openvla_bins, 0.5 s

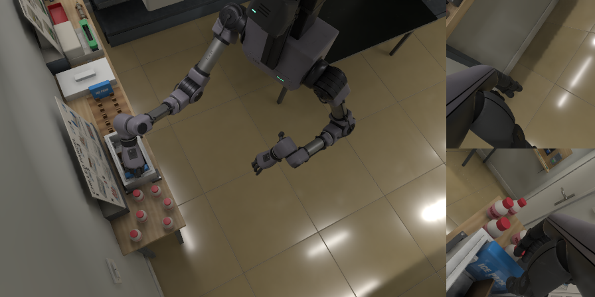R -371 85 1418, -30 51 81, 48 81 -33, 31, tips 15 24 124, 23 70 126, 5 70 125, -11 40 66, -27 38 59. L 212 67 1605, 26 35 90, 96 -19 -21, 96, tips 15 12 123, 26 -105 124, 5 -106 125, -16 -106 122, -40 -102 103. Base. Camera 2369, 7 -37 -93

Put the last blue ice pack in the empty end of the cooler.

90 53 143 128 128 128 82 128 128 128 128 128 128 128 128 128 128 128 128 128 128 128 128 128 128 128 128 128 255 128 128 128 128 128 128 128 128 128 128 128 128 128 128 128 128 128 128
